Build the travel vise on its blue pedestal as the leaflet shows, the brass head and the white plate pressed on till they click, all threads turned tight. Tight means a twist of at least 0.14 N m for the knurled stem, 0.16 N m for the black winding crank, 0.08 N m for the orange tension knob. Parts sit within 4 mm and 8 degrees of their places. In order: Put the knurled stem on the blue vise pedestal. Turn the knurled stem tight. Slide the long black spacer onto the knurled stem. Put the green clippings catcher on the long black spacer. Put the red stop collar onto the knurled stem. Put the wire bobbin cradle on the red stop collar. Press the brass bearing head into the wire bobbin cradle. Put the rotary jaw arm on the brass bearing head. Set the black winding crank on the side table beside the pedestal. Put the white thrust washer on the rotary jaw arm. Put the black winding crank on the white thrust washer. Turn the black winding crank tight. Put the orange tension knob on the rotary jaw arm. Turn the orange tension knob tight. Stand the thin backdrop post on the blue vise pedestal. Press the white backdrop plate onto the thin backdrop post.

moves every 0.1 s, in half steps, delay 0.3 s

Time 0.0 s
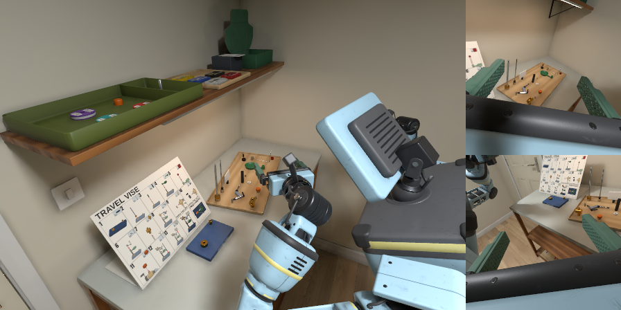C528 R623614471409523466466502594110e694674479 L524592407480507598598499520110e498643313

hold
R500496500 L500494500e499490492
R502484498e496486501 L502482498e501468478
R502468498e494472501 L502468498e505446468
R502456498502500502500e496460501 L502456498502500502500e507434467
R502446498e499450506 L503444496e506430473
R500448500e499450506 L502446498e507436481
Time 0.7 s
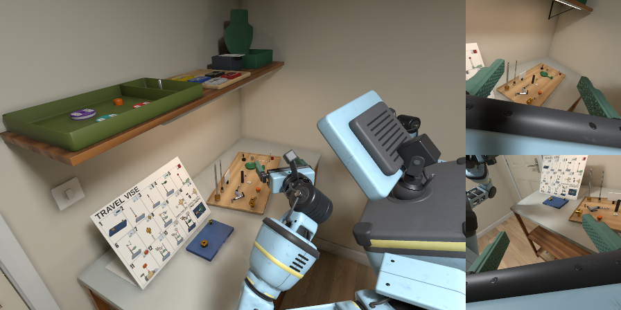C528 R624610471409522466466502594110e693671479 L525588407480507598598499520110e498636309

R500456500e498456500 L502454498e509444481
R502458500e498458498 L502456498e511446481
R502458498e499460496 L502456498e513448482
R502456498502500502500e499458494 L502456498e515446480
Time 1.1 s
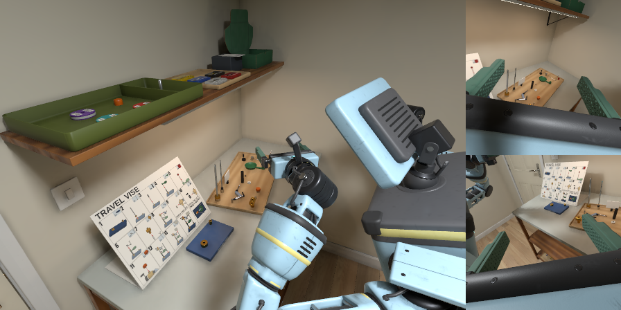C528 R624598470409522466466501594110e693660480 L525576406480506598598500520110e500622304

R500458500e501458494 L500458500e516446476
R500462500e501460492 L500464500500500500500e517452478
R500462500e501460492 L498464500e519452479
R498466502498500498500e503460490 L498468502e522452475
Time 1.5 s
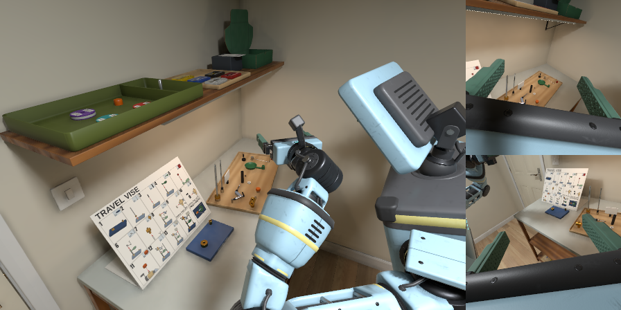C528 R624588470408521466465500594110e693651479 L526566406480505598598500520110e503609300

R495478503e505470482 L495482503498500498500e524458473
R495494505498502498500e504486484 L493500505e517476480
R495504503e503496492 L491510505498500498500
R498506502498500498500
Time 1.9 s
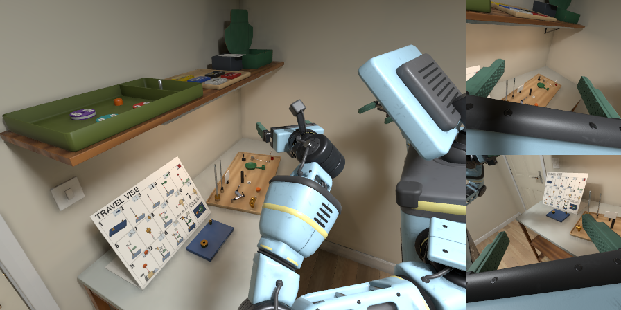C528 R624581470409522466465501594110e693643476 L526559406480506598598500520110e507599295

hold
hold
hold
B503500505
